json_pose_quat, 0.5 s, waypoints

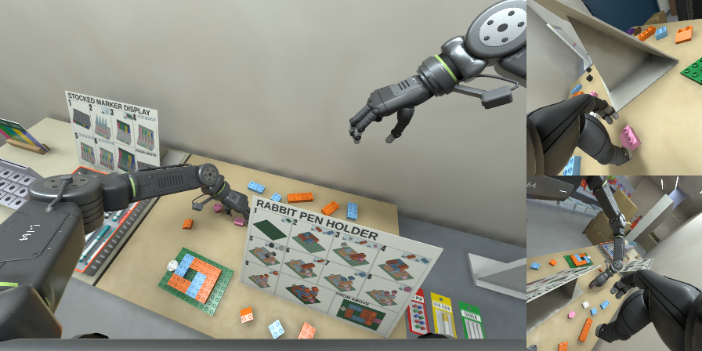R 451 -221 421, 0 1 -100, 7 100 1, 51, tips 13 7 105, 20 71 105, 6 71 105, -8 34 56, -18 33 50. L 467 83 50, -1 1 -100, 27 96 1, 48, tips 13 -9 105, 20 -69 106, 5 -70 106, -8 -34 56, -18 -32 50. Base. Head 0 52. Camera 131 -2 705, 62 0 -79, 0 -100 0
{"right": {"position": [0.451, -0.221, 0.421], "rotation": [0.001, -0.034, -0.999, -0.003], "gripper": 0.051, "thumb": [0.013, 0.007, 0.105], "index": [0.020, 0.071, 0.105], "middle": [0.006, 0.071, 0.105], "ring": [-0.008, 0.034, 0.056], "little": [-0.018, 0.033, 0.050]}, "left": {"position": [0.467, 0.083, 0.050], "rotation": [0.005, -0.136, -0.991, -0.006], "gripper": 0.048, "thumb": [0.013, -0.009, 0.105], "index": [0.020, -0.069, 0.106], "middle": [0.005, -0.070, 0.106], "ring": [-0.008, -0.034, 0.056], "little": [-0.018, -0.032, 0.050]}, "base": [0.000, 0.000, 0.000], "head": [0.000, 0.900]}

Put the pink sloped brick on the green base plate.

{"right": {"position": [0.450, -0.220, 0.421], "gripper": 0.052, "thumb": [0.013, 0.008, 0.105], "ring": [-0.008, 0.034, 0.055]}, "left": {"position": [0.468, 0.086, 0.015], "rotation": [0.000, -0.134, -0.991, -0.002], "gripper": 0.047, "middle": [0.005, -0.069, 0.106], "ring": [-0.009, -0.033, 0.055], "little": [-0.018, -0.032, 0.049]}, "head": [0.003, 0.903]}
